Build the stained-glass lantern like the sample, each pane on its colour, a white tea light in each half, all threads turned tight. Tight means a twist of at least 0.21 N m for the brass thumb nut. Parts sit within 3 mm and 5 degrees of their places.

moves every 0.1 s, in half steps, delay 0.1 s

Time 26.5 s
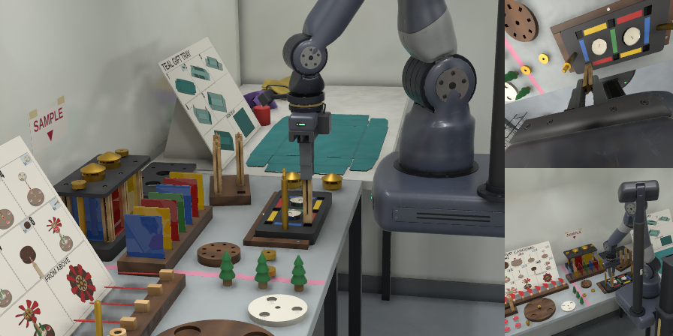C517 R519621636500600500522500598015e562491646

hold
hold
R500502500
R498504501
R498506501
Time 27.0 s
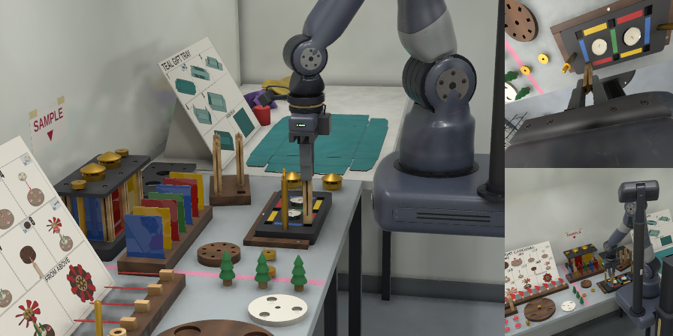C517 R519622636500600500522500598015e561491646

R501508502
R503510501
R503510501
R501510502
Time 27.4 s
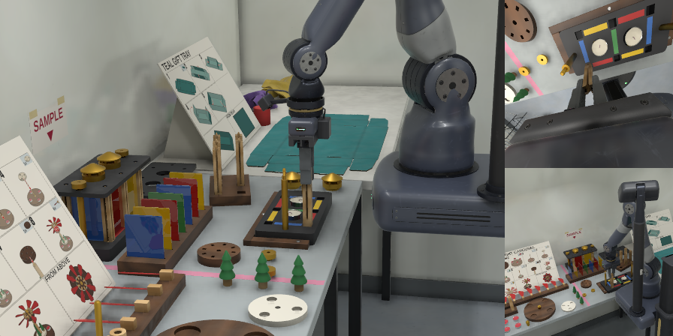C517 R519624636500600500522500598015e559491646

R501510502
R500510500
R500508500
R501508502
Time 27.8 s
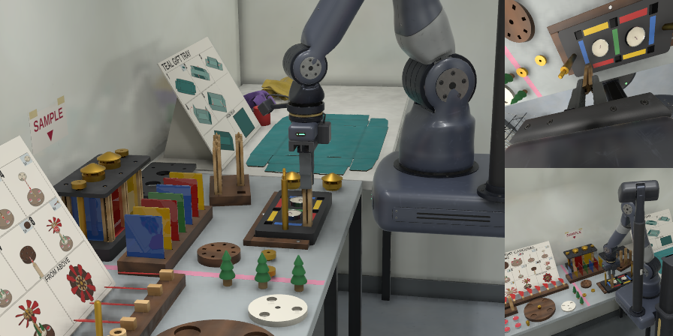C517 R519626636500600500522500598015e556492645

R501510502
hold
R501500502
hold
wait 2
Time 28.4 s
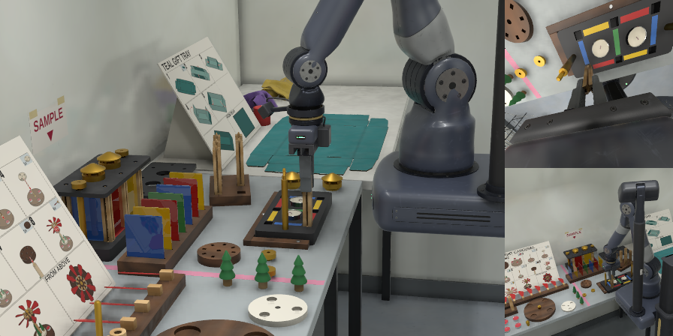C517 R519628636500600500522500598015e554493645

R500500500
hold
R500500500500500500515
hold
hold
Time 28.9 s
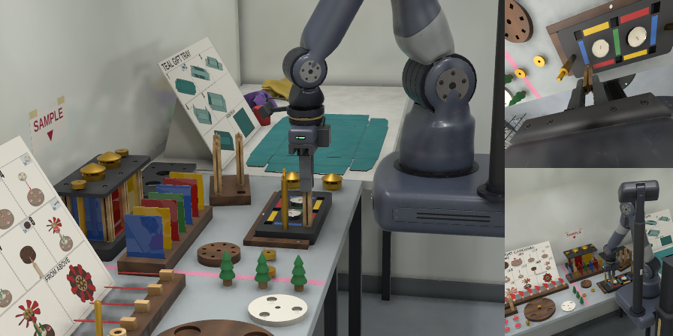C517 R519628636500600500522500598021e554493644

hold
hold
hold
hold
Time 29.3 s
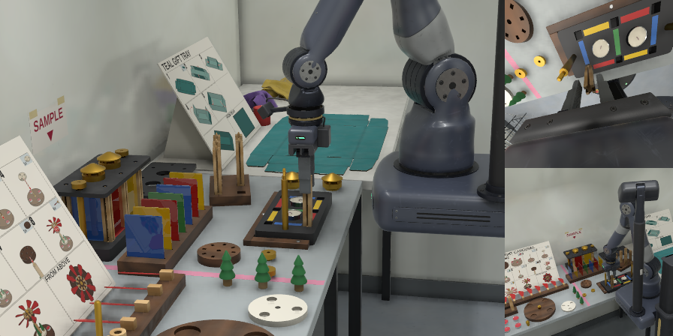C517 R519628636500600500522500598030e554493644

hold
hold
hold
R501482502
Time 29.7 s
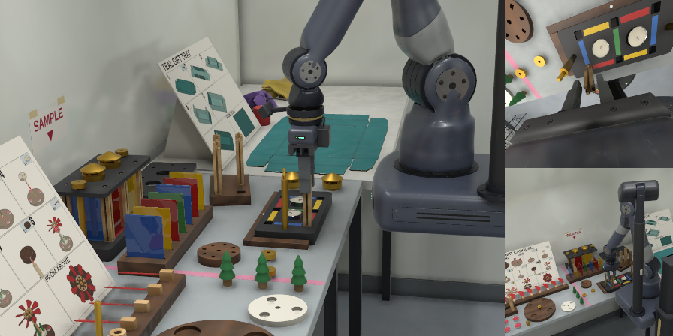C517 R519628636500600500522500598030e554493644

R501464502
R501452502
R498452505
R484466521500498500500
